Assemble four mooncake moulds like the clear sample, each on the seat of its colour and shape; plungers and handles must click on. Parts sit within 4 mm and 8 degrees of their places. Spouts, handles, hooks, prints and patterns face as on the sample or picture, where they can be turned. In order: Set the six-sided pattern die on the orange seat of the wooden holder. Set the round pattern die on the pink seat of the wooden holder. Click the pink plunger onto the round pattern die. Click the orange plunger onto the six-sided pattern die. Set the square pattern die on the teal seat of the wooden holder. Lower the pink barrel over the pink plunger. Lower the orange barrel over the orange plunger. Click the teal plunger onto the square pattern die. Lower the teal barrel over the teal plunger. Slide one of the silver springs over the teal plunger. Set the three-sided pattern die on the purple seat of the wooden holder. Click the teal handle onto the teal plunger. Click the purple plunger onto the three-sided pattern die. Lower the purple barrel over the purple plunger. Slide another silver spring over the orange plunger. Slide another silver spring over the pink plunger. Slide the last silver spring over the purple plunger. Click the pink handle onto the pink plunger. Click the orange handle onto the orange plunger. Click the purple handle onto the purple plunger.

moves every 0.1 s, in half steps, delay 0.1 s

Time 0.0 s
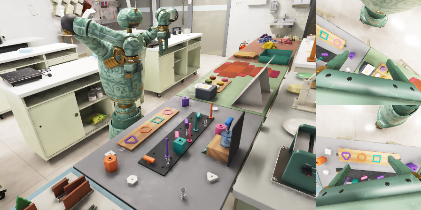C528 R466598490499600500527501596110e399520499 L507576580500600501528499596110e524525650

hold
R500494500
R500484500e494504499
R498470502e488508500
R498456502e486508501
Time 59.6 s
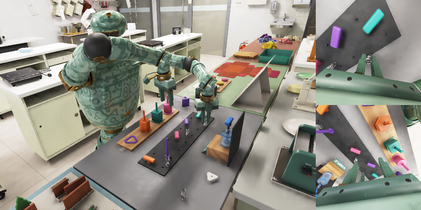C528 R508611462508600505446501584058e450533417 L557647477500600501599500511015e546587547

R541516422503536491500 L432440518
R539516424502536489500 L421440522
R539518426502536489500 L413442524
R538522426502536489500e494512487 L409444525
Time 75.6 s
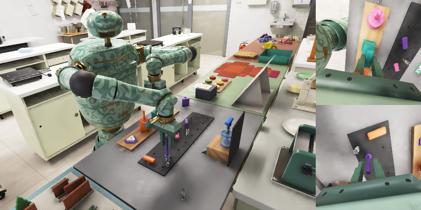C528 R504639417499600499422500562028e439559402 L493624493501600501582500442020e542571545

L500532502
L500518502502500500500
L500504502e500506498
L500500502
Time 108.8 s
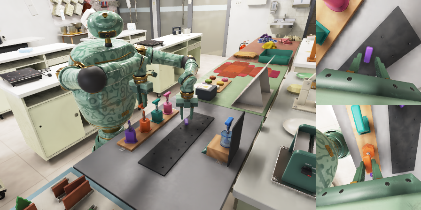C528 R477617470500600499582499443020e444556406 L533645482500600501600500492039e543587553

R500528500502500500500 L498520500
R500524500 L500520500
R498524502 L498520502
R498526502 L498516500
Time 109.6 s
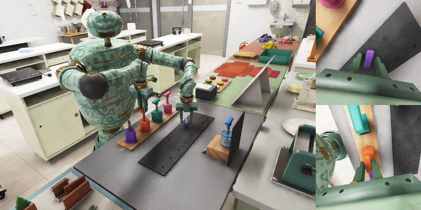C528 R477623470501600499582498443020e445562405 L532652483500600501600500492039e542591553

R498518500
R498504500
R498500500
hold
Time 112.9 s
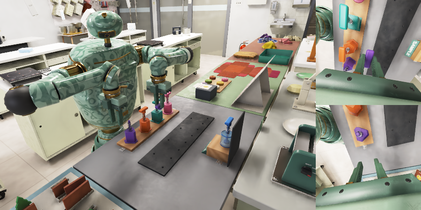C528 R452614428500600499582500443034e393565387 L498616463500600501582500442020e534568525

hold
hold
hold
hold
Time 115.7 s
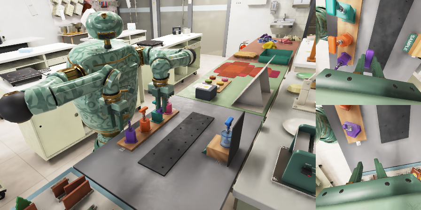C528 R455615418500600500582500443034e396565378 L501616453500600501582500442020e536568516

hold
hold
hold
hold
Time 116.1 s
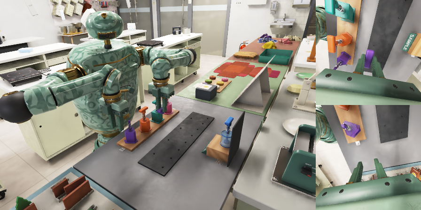C528 R455614418500600499582500443034e397565377 L501615453500600501582500442020e537568514

hold
hold
R499494494500506500500 L482494499
R499488482500512500540 L461490497
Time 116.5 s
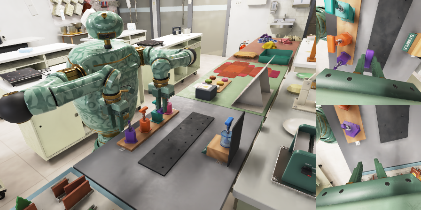C528 R455614418500600500582500443034e397565377 L501615453500600501582500443020e537568514

R496480468500522500540 L428484493
R493476461500530500540 L405482491
R494478454500534500540 L390484489
R495484452498534500532 L388490490e449482442
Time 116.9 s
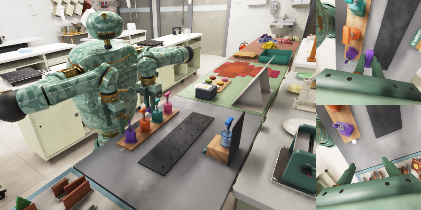C528 R454610411500600500571500429092e392564377 L485612451501600501582500442020e532563507

R496500454498534500500 L393504491
R496514458498532500500 L403516491
R497524472498522500500 L436526493
R500526488 L467528498
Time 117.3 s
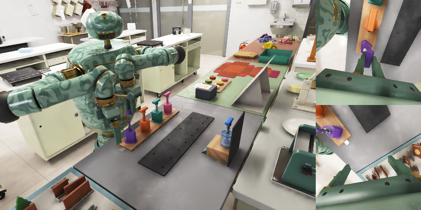C528 R454611402499600499552500415110e387564378 L464614449501600501582500442020e520560495

R502516498 L490520500
R500504500500500498500
hold
hold
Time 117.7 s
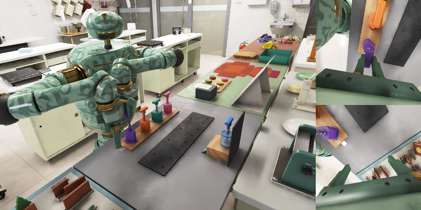C528 R454614401500600499551499414110e386566378 L462617448500600501582500442020e518562493

L500512502
L502524502
L500528500
L500524500
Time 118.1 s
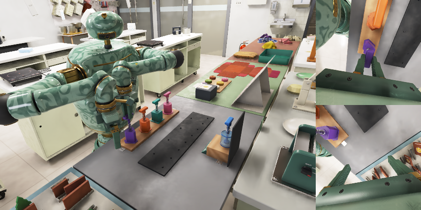C528 R454614401500600499551499414110e386566378 L462621448500600501582500442020e518564493

L500524502
L500524502e502526500
L498526500
L498532500
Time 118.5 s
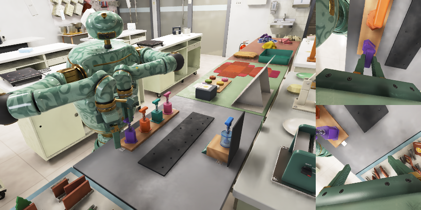C528 R454614401500600499551499414110e386566378 L462624448500600500582500442020e519568493

L500534500
L500532500
L500518502
L500504502
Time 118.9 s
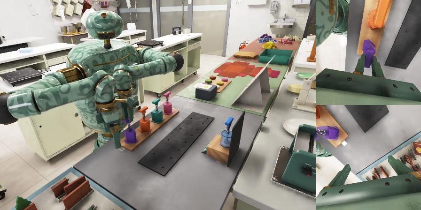C528 R454614401500600499551499414110e386566378 L462624448501600500582500442020e518568493

L500500500
hold
R498498502 L498500502
hold
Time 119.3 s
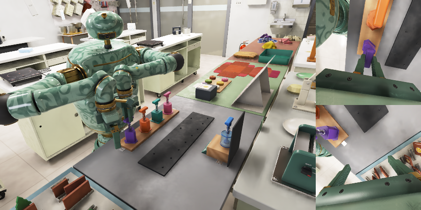C528 R454614401500600499551499414110e386566378 L462624448500600501582500442020e519568493

L500500500500500500514
hold
hold
hold
L498496502
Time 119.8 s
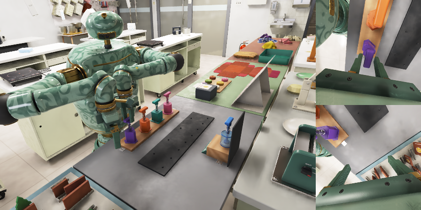C528 R454614401500600499551499414110e386566378 L462624448501600501582500442034e519568493

L500486502
L503474506500500500540
L518468521500500500540
L536468542500500500540
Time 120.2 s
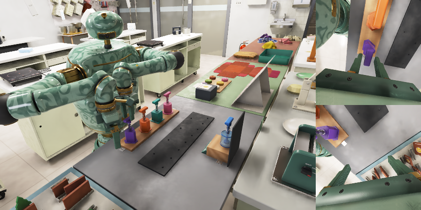C528 R454614401500600499551499414110e386566378 L462621449500600501582500442051e519566493

L556472563500500500540e557486559
L566476573500500500535
L569480579
L569480579
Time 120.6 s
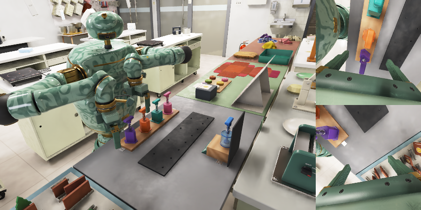C528 R454614401500600499551499414110e386566378 L474615462500600500582500442110e529562504

L570484583
L570486583e549502603
L572488583
L569490581
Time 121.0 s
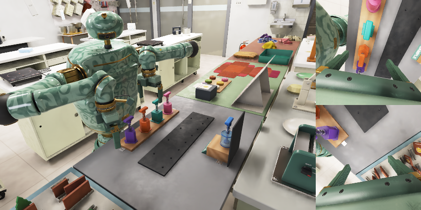C528 R454614401500600499551499414110e386566378 L489612479500600500582500442110e541560525

L571492581
L571492581
L572494583e507518627
L570494583
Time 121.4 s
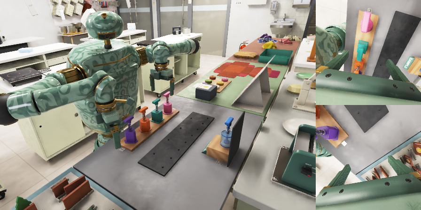C528 R454614401500600499551499414110e386566378 L504610495500600500582500442110e546562550

L572498583
L571500581
L571502581
L572506583
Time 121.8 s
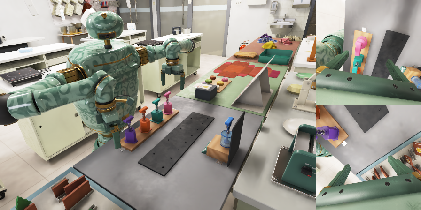C528 R454614401500600499551499414110e386566378 L518610512499600500582501442110e544566576

L567512579
L562518572
L544524551
L525524528
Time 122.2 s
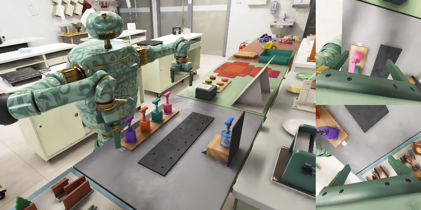C528 R454614401500600499551499414110e386566378 L531613527499600500582501442110e534571597

L510516510
hold
hold
hold
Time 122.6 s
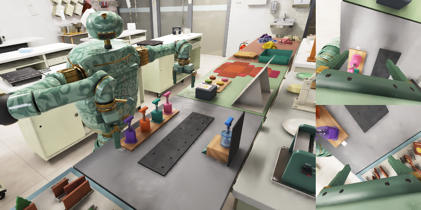C528 R454614401500600499551499414110e386566378 L533615530499600501582501442110e531572601

hold
hold
hold
hold
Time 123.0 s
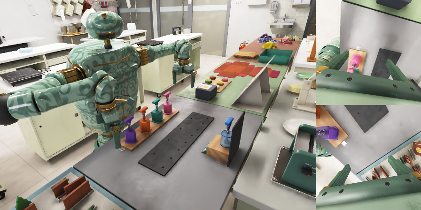C528 R454614401500600499551499414110e386566378 L533615530500600501582501442110e532572601

hold
hold
hold
hold
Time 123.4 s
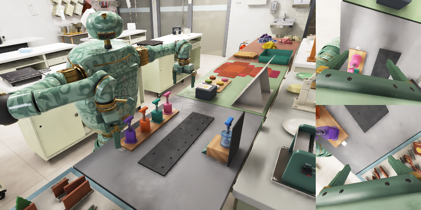C528 R454614401500600499551499414110e386566378 L533615530500600501582501442110e532572601

done
